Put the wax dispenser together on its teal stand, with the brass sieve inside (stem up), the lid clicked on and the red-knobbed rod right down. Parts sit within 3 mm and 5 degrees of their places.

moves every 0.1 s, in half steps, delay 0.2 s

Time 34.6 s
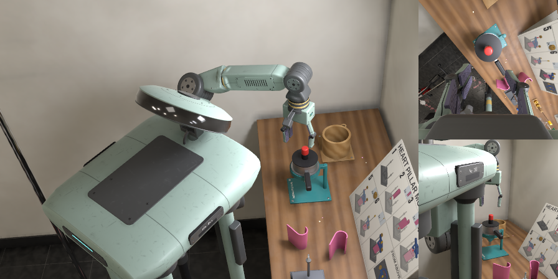C543 R534807567500600500583500444070e455772601

done
